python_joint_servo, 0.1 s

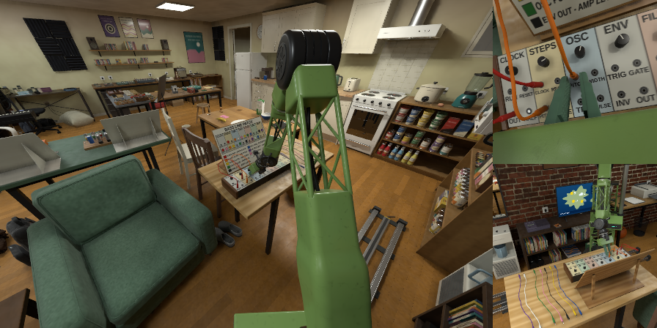R joints -4 35 121 112 20 -141, 830 135 866, 46 35 -82, 60 -80 0, 18. Torso joints 554. Base. Head -2 35. Camera 29 192 1493, 82 -3 -57, -3 -100 0
arm.servo_j([-0.077, 0.619, 2.120, 1.949, 0.343, -2.453])
arm.gripper.move(0.018)
torso.move(0.554)
base.move(0.000, 0.000, 0.000)
head.move(-0.033, 0.606)

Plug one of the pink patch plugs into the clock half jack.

arm.servo_j([-0.062, 0.581, 2.142, 1.892, 0.344, -2.406])
head.move(-0.035, 0.606)
